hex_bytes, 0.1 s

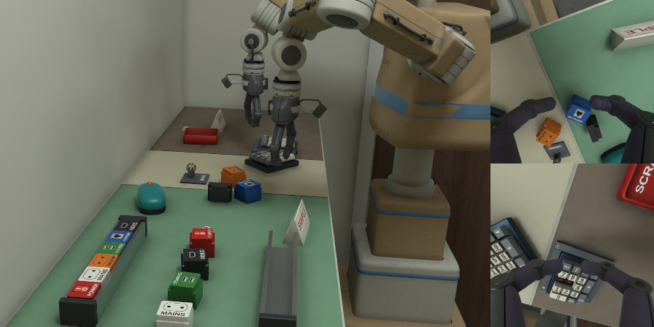R 33 429 1603, 1 100 0, -24 0 97, 20, tips 0 -19 130, 0 18 131. L 94 408 1228, 0 100 0, -35 0 -94, 39, tips 0 29 130, 0 -27 131. Base. Camera 1355, 1 32 95, 100 -4 0

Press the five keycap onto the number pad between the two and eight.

84481B7FD7FC801794D55800800800800800800800800800800800800B0B800800800800800800800800800
